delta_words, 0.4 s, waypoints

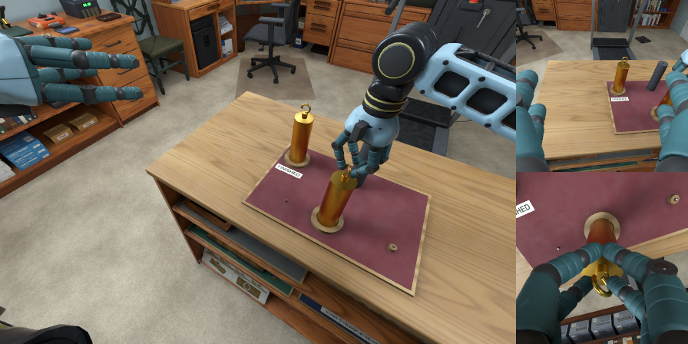R 202 350 335, 0 100 0, 61 0 -79, 0, tips 19 -6 131, 19 7 132, -19 12 131, -19 -16 131. L -210 141 320, 62 29 73, 77 -7 -63, 112, tips 19 66 131, 19 -66 131, -19 -66 131, -19 66 131. Camera 562, 0 74 67, 100 0 0

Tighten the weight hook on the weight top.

R right 2 near 4 cw 13t500502499i500496497m500493498r500508498 L right 0 tipaway 0
